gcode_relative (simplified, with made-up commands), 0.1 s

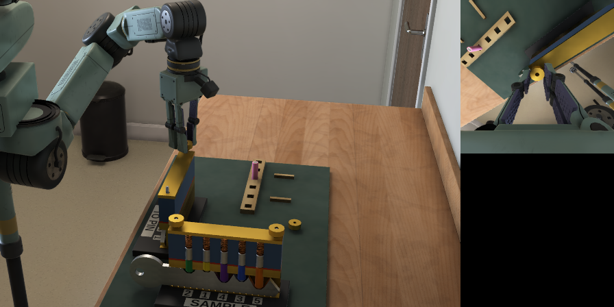R 537 15 172, 0 0 -100, -69 -73 0, 24. Base. Camera 616 -1220 744, 1 90 -44, 100 0 2

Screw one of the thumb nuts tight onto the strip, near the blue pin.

G91 G1 X0.0 Y0.0 Z-2.1 A0.0 B0.0 C0.0 S16.8
